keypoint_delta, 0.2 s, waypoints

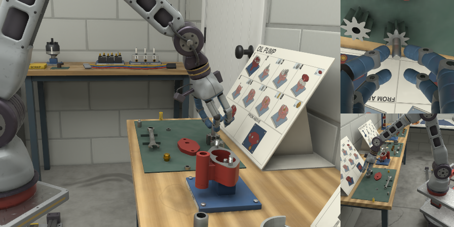R 138 278 941, 37 91 18, -42 0 91, 17, tips 18 -16 147, 18 16 147, -18 16 147, -18 -16 147. Camera 343, 0 26 96, 100 -2 0

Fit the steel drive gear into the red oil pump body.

R500500500493501512505501487t500505500i500492500m500492500r500508500
